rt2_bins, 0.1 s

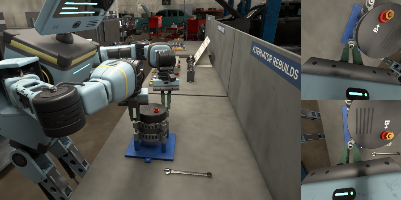R 406 -134 1010, -2 21 -98, 99 14 1, 12. L 522 -7 1004, 4 -20 -98, -99 -15 -1, 12. Base. Camera 569 -885 1397, -12 92 -38, 99 12 -2

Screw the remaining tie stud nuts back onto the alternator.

0 127 128 128 128 128 128 254 128 128 128 128 128 128 255 128 128 128
